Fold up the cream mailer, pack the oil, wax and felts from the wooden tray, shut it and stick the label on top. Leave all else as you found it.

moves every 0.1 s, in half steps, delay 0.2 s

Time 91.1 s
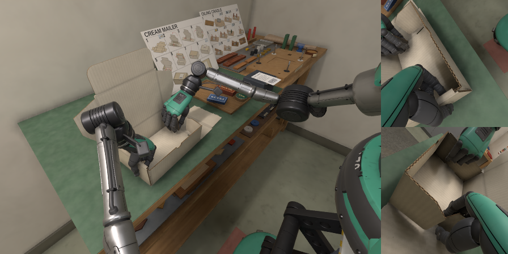C541 R488613388486599503435493424004t519540621i520560624m504557625r487555621l472557609e583582377 L465611336478595480442470424000t515464623i517445623m506454564r490455559l478458551e487579256

L494534500i502511496r500501499
L494538500t503479492i502510496r500501499
L494542500t502479492i502511495r500501499
L494544500r500501499
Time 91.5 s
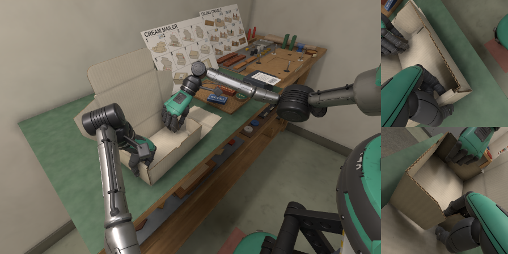C541 R488613388485599503435493424004t519540621i520560624m504557625r487555621l472557609e583582377 L465611336478596481442471424000t516465624i517447622m506454562r490456557l478458551e488580256

L494544500
hold
hold
L494530497493498499500
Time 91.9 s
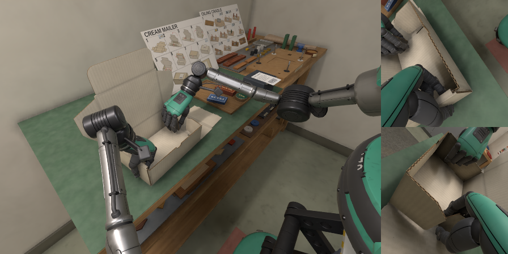C541 R488613388485599503435493424004t518540621i520560624m504557625r487555621l472557609e583582377 L465612336478596482442472424000t516467624i518448621m506454562r490456556l478458551e488580255

L493520496492498500500
L493510499493498502500
L493500499493498502500
L493492499
